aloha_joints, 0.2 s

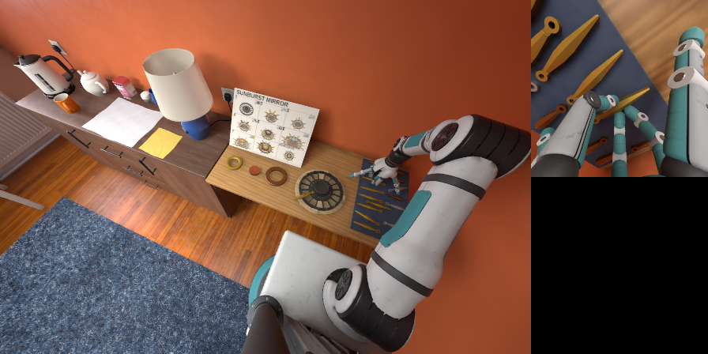R joints 10 51 90 0 39 -8, 638 -98 21, 1 0 -100, 100 -2 1, 16, tips 0 -15 147, 109 -36 132, 9 13 147, -9 13 147, -110 -36 131. Torso joints 710. Base. Camera 4 213 830, 46 20 -87, 40 -91 0
[0.168, 0.882, 1.574, -0.004, 0.677, -0.147, 0.10, 0.000, -0.015, 0.147, 0.109, -0.036, 0.132, 0.009, 0.013, 0.147, -0.009, 0.013, 0.147, -0.110, -0.036, 0.131, 0.710, 0.000, 0.000, 0.000]

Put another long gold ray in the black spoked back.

[0.167, 0.885, 1.574, -0.003, 0.677, -0.147, 0.00, 0.000, -0.011, 0.145, 0.108, -0.035, 0.133, 0.007, 0.010, 0.145, -0.007, 0.010, 0.146, -0.105, -0.034, 0.136, 0.710, 0.000, 0.000, 0.000]
